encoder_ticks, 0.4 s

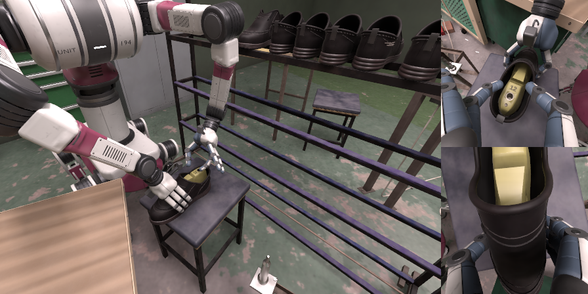R joints 107 5 37 90 65 13 -73, 503 30 506, -1 41 -91, 100 0 -1, 82, tips 0 -47 145, 23 50 147, 0 52 147, -23 54 147. L joints 121 6 -7 112 -68 63 74, 503 132 599, 27 -74 -61, -94 -34 0, 39, tips 0 29 145, 23 -102 129, 0 -28 147, -23 -102 129. Torso joints 76. Camera 1006 -220 1120, -58 56 -59, 70 72 -1
3270,2103,2467,3075,2787,2201,1214,82,0,-47,145,23,50,147,0,52,147,-23,54,147,3427,2111,1971,3320,1272,2766,2885,39,0,29,145,23,-102,129,0,-28,147,-23,-102,129,76

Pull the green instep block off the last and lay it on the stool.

3274,2106,2464,3078,2789,2200,1213,67,0,-10,137,23,26,145,0,29,146,-23,30,146,3417,2109,1975,3311,1276,2764,2885,39,0,29,145,23,-102,130,0,-27,147,-23,-103,129,76
